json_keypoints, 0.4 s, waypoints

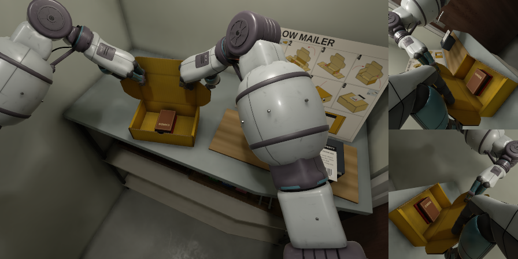R 813 -116 1033, 45 2 -89, -8 100 -1, 18, tips 20 30 152, 23 83 154, 8 54 88. L 818 98 1031, 44 -5 -89, 15 99 2, 22, tips 20 -28 153, 23 -85 154, 9 -54 88. Base. Camera 337 -177 1463, 58 9 -81, 14 -99 -1
{"right": {"points": [758.9, -119.0, 1140.2, 814.4, -135.1, 1033.4, 811.4, -97.4, 1032.8], "thumb": [20.1, 30.5, 152.4], "index": [23.0, 83.3, 153.5], "middle": [8.5, 54.1, 88.2]}, "left": {"points": [764.5, 104.2, 1137.9, 821.0, 118.8, 1031.0, 814.7, 77.7, 1030.1], "thumb": [20.0, -27.8, 152.6], "index": [22.7, -85.5, 154.0], "middle": [8.6, -54.2, 88.1]}, "base": [0.0, 0.0, 0.000]}

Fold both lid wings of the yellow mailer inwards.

{"right": {"points": [743.0, -104.2, 1134.0, 800.6, -122.7, 1029.9, 803.6, -102.9, 1030.0], "thumb": [22.5, 45.5, 149.7], "index": [25.1, 70.5, 151.6], "middle": [8.5, 54.2, 81.4]}, "left": {"points": [747.7, 90.9, 1131.9, 806.1, 107.4, 1027.8, 808.0, 84.2, 1027.8], "thumb": [22.4, -41.8, 150.2], "index": [24.4, -73.3, 151.4], "middle": [8.6, -55.0, 83.7]}, "base": [-0.1, 0.0, 0.000]}
